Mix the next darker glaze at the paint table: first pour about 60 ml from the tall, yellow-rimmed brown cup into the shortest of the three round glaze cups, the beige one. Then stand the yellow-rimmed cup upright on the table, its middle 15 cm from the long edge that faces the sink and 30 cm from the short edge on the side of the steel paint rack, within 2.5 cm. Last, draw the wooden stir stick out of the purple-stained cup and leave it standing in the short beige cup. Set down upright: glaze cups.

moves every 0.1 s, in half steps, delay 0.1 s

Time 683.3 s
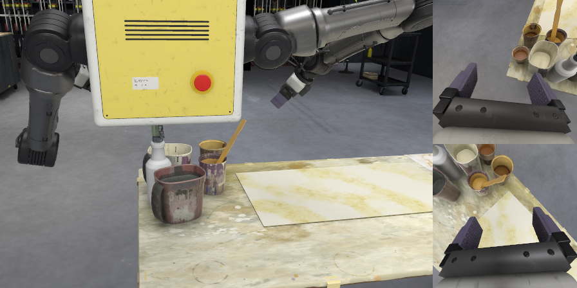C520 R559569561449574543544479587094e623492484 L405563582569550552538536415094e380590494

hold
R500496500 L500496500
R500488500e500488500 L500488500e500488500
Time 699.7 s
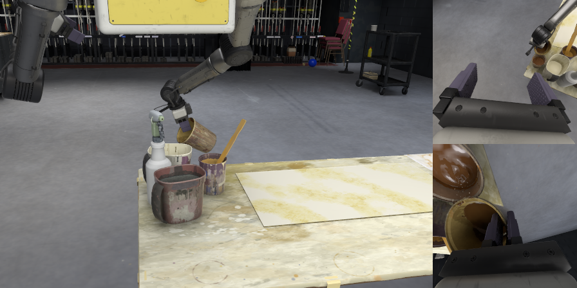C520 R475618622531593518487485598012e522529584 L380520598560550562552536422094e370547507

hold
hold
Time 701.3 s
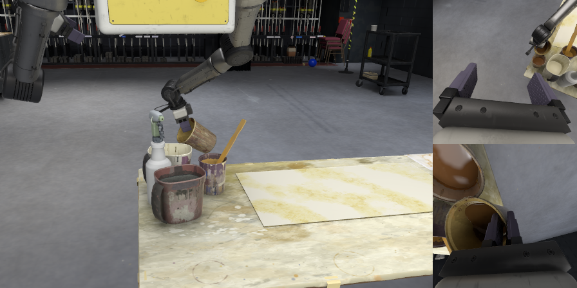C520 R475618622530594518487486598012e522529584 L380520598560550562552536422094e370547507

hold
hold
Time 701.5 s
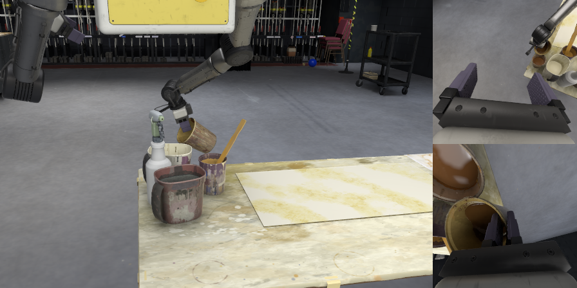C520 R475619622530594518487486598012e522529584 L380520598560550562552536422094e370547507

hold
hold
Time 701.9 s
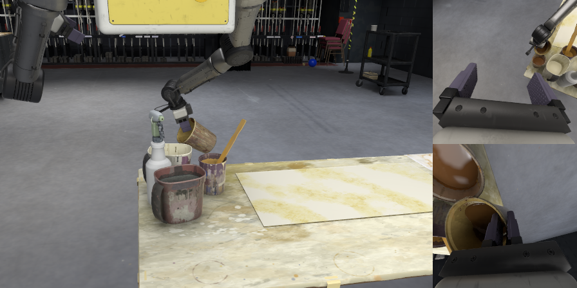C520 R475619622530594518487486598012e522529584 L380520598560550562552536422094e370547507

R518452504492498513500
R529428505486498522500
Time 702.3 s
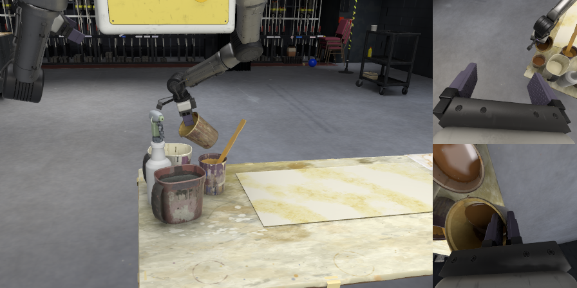C520 R478610622521597513488490599012e533525586 L380520598560550562552536422094e370547507

R531416466479494530500
R526424451479492530500
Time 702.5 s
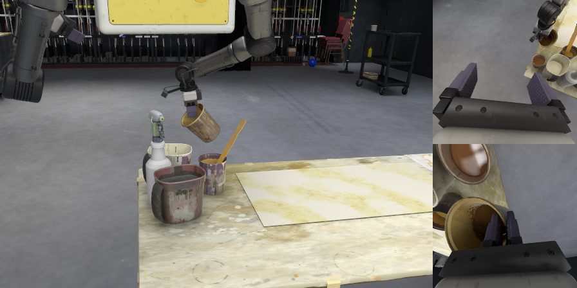C520 R482601621509599506487495599012e545520587 L380520598560550562552536422094e370547507

R524432439478490529500
R521442425477486527500
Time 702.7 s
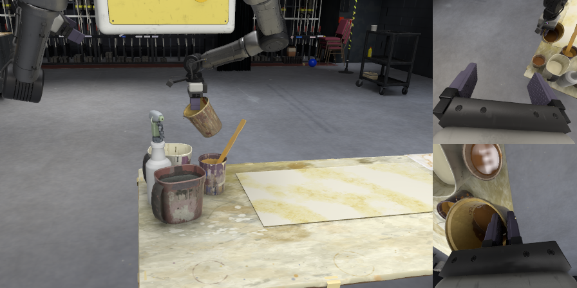C520 R484593616497600499485501599012e556516586 L380520598560550562552536422094e370547507

R519450413478484529500
R519458401478484529500
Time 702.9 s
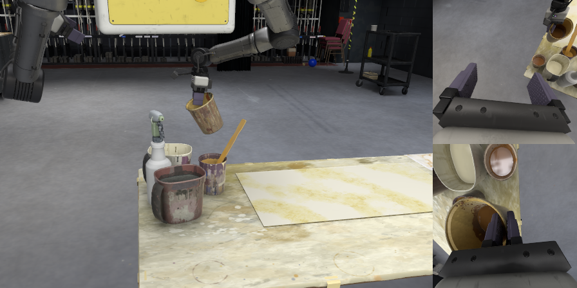C520 R487587608487599491480506598012e564514583 L380520598560550562552536422094e370547507

R520466392479482526500
R519476388481480524500
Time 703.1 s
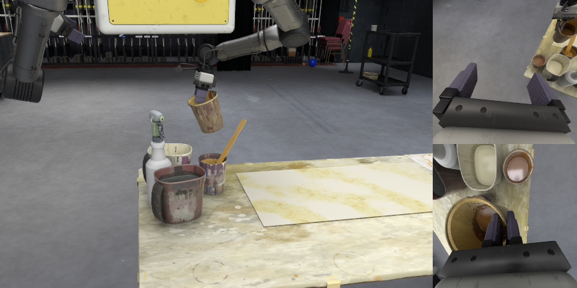C520 R489582598477596483473511596012e572512579 L380520598560550562552536422094e370547507

R516484387482480523500
R516490385484482520500
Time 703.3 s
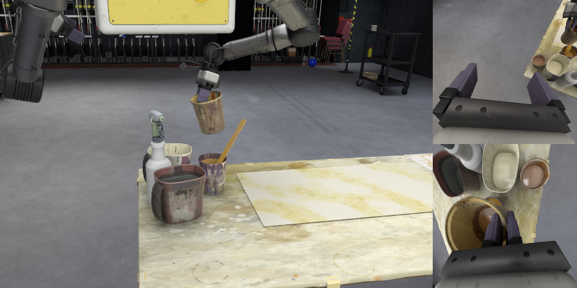C520 R491580586470592475465514593012e578511575 L380520598560550562552536422094e370547507

R518496384485480518500e538494468
R518502384489480517500e532496470
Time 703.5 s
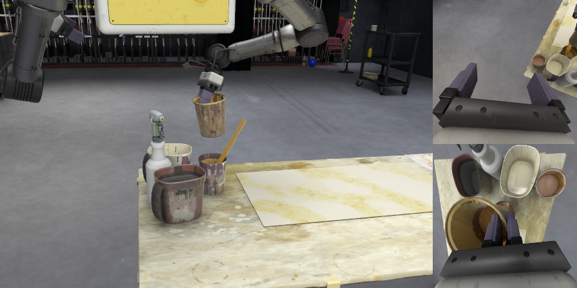C520 R492579574465588468458516589012e583511571 L380520598560550562552536422094e370547507

R516506387490480514500e526504470
R519510388492482509500e520508472
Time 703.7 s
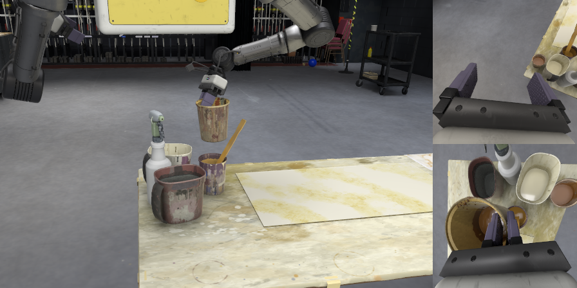C520 R494579562462584462450516585012e587510568 L380520598560550562552536422094e370547507

R520512390495482504500
R522516391498480501500
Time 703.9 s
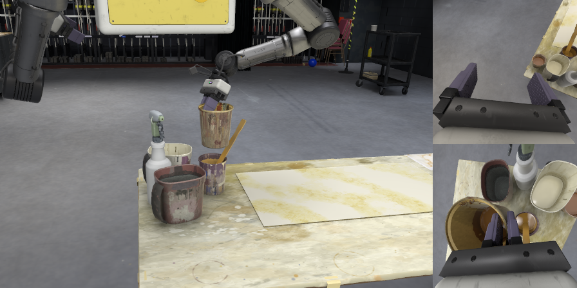C520 R496580550461582457444516581012e589511565 L380520598560550562552536422094e370547507

R523522393497480499500
R523526393497482499500
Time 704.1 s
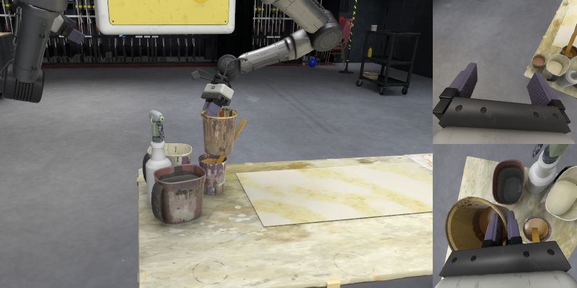C520 R498582538464581454438516577012e590513562 L380520598560550562552536422094e370547507

R523530395499482498500
R524536397499482498500
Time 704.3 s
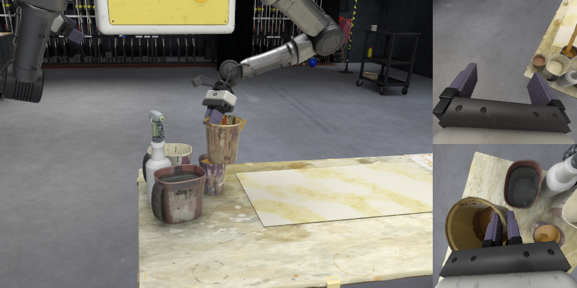C520 R500585527468581452433516572012e590516559 L380520598560550562552536422094e370547507

R523542399497482499500
R524548403497482499500e490538470
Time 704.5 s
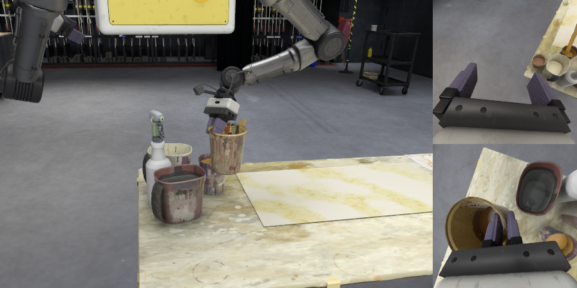C520 R503589516471582450428516568012e590520555 L380520598560550562552536422094e370547507

R525550405497482499500e485540469
R525558411499484498500e484542465
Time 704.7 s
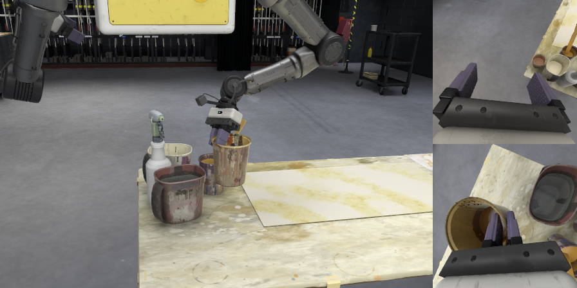C520 R505594505474581448424516563012e589525551 L380520598560550562552536422094e370547507

R524564416499484498500e481544462
R524572420497484499500e477544463
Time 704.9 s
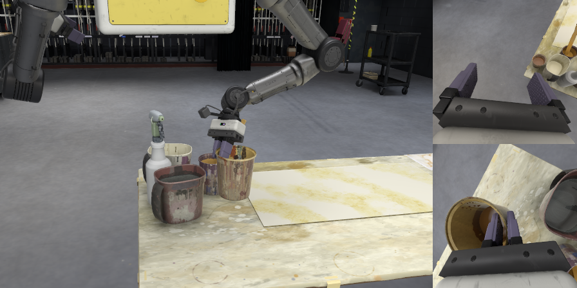C520 R508601495478581447420516558012e587529547 L380520598560550562552536422094e370547507

R522578429497486499500e474542467
R519580443499490498500e471540470
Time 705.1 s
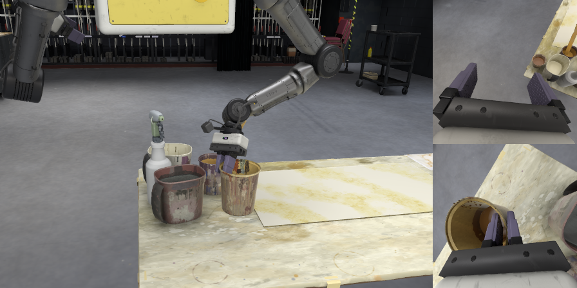C520 R510609486481581445417516553012e585534543 L380520598560550562552536422094e370547507

R517578456499492498500e468536475
R512570473e471530482
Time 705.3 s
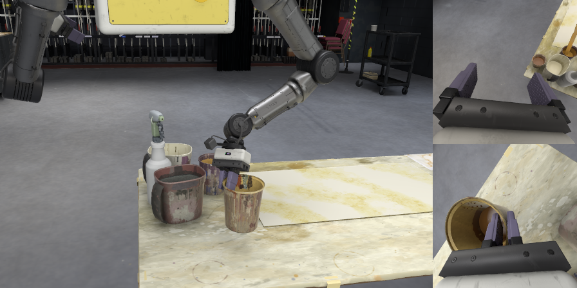C520 R512618480483581444415516550012e582539540 L380520598560550562552536422094e370547507

R508556485e475524489
R504542494
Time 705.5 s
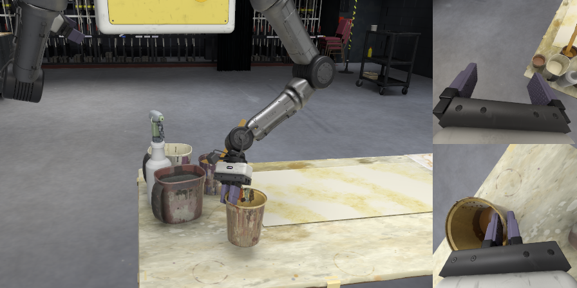C520 R513626476484581443414516548012e578542537 L380520598560550562552536422094e370547507

R502532499
R502522499
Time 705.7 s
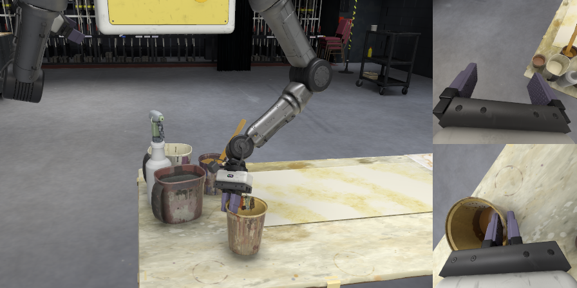C520 R514631475484581444414516548012e576544537 L380520598560550562552536422094e370547507

R500516500502500499538
R502508499
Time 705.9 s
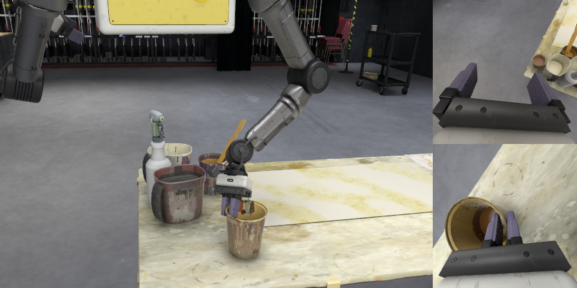C520 R514634475484581444414516548012e575545536 L380520598560550562552536422094e370547507

hold
R501502502
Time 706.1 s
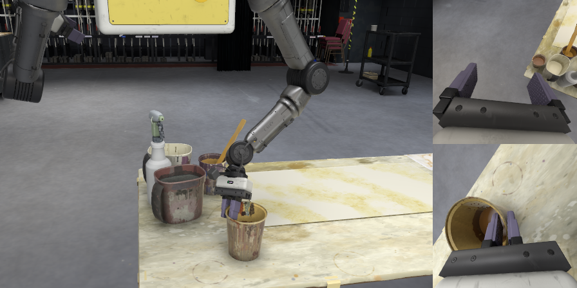C520 R514635475484582444414516548017e575546536 L380520598560550562552536422094e370547507

hold
hold
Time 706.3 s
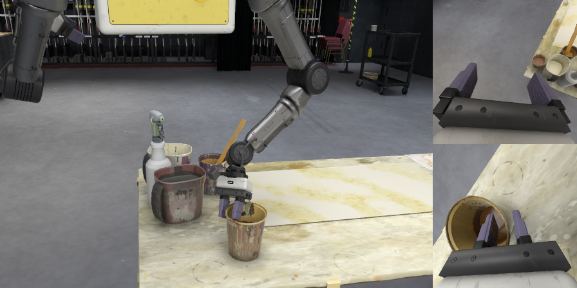C520 R514635475484582444414516548035e575546536 L380520598560550562552536422094e370547507

hold
hold
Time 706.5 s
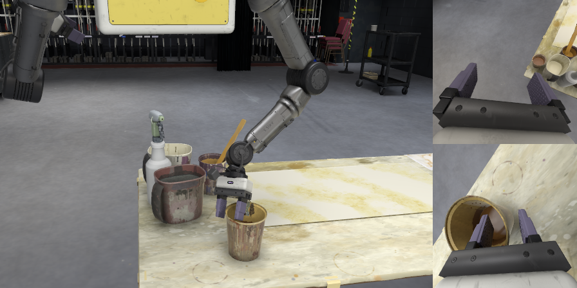C520 R514635475484581444414516548050e574546536 L380520598560550562552536422094e370547507

hold
hold
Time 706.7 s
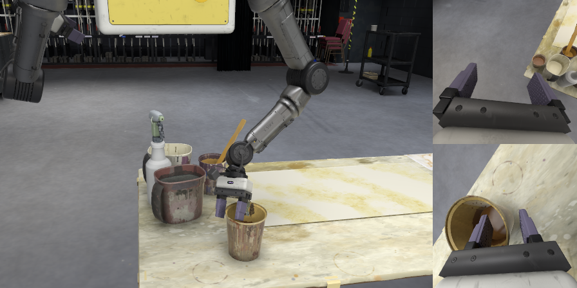C520 R514635475484581444414516548050e574546536 L380520598560550562552536422094e370547507

R504482511
R506462525
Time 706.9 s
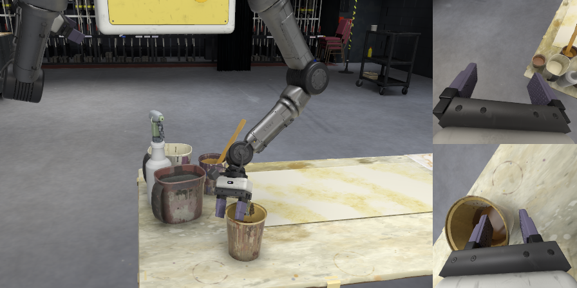C520 R514635475484581444414516548050e574546536 L380520598560550562552536422094e370547507

R513442544
R513432557503502497500
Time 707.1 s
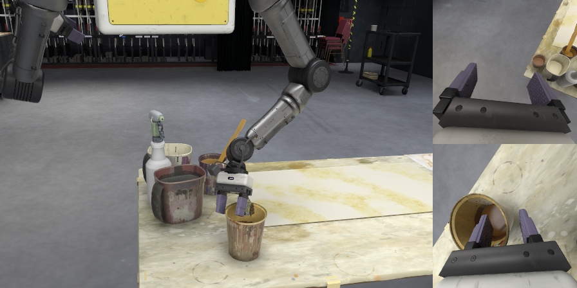C520 R515631478484581444414516548050e577543538 L380520598560550562552536422094e370547507

R512432572510506492500
R509438583517510488500
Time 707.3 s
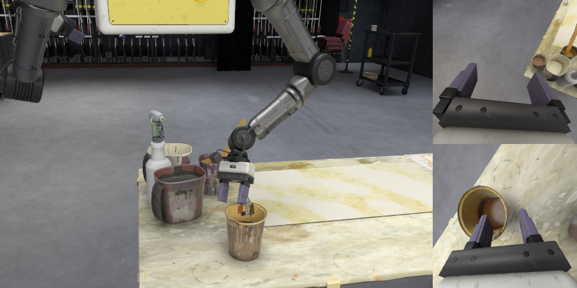C520 R516624484485582445414517549050e581538541 L380520598560550562552536422094e370547507

R508446592521512487500
R506452597521512487510e525456530
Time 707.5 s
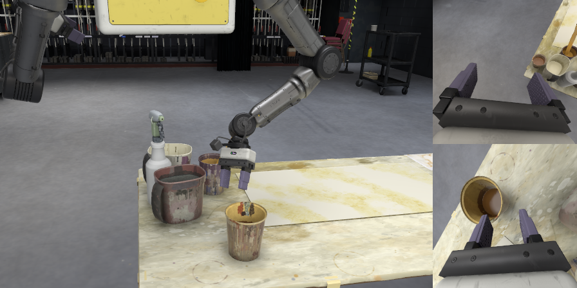C520 R517617492487586451417517553050e586533544 L380520598560550562552536422094e370547507

R506454597522514484500e519458532
R504456600522514484500
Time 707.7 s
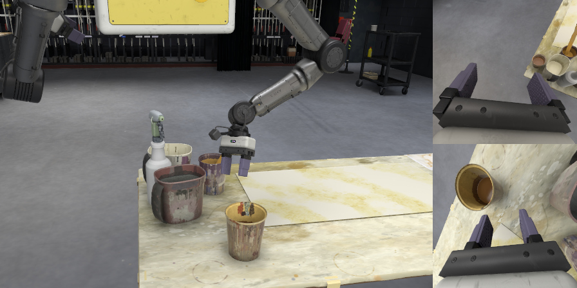C520 R518612503489590458420517558050e589528547 L380520598560550562552536422094e370547507

R504456600522512484500
R504458600523512486500
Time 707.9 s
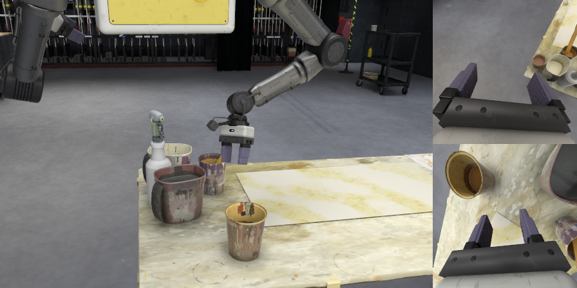C520 R519607513492594466424517563057e591524550 L380520598560550562552536422094e370547507

R504458600523514486500
R504460600522514484500
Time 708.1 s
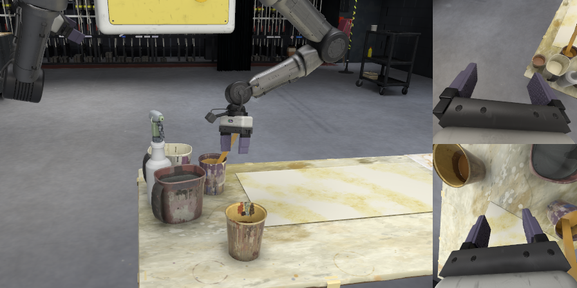C520 R519602524496597474428515568060e592520552 L380520598560550562552536422094e370547507

R504460600522512484500
R504460600522512484500
